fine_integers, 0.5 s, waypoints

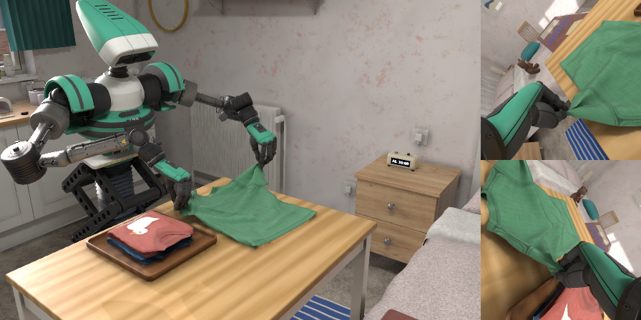R 558 -168 63, 10 -14 -99, 83 56 0, 0, tips 15 40 125, 22 54 126, 3 49 126, -13 47 121, -28 50 110. L 584 191 92, 1 5 -100, -99 16 0, 0, tips 14 -43 124, 22 -53 126, 4 -45 124, -13 -46 121, -27 -49 109. Base. Camera 1448 -928 604, -61 72 -33, 76 65 -2
55824,-16755,6252,14031,26357,-1184,0,1539,4017,12486,2154,5387,12647,335,4882,12598,-1294,4689,12123,-2800,4950,10957,58407,19101,9158,-20118,23561,489,0,1363,-4278,12363,2226,-5304,12650,402,-4459,12435,-1278,-4644,12149,-2725,-4903,10948,0,0,0

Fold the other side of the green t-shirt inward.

55849,-16678,6149,13575,26632,-1051,0,2129,8322,9862,1857,2758,11339,547,3502,11811,-1291,4671,12114,-2794,4946,10957,57918,14284,11302,-18580,24201,973,0,2087,-8169,9909,1772,-2470,11191,496,-3444,11822,-1278,-4637,12149,-2713,-4950,10938,-11,-1,0
